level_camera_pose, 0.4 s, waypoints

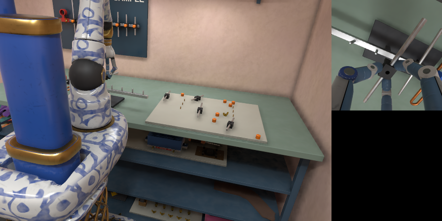R -280 353 1178, 0 100 -2, -92 1 40, 24, tips 0 -16 146, 20 11 146, -19 10 146. Base. Camera 500, 2 41 91, 100 -6 0
R430588545500600498408501540024t500500500i500500500m500500500 B500500500

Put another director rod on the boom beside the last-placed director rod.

R422588548500600499405500531010t500511494i482493491m518492491
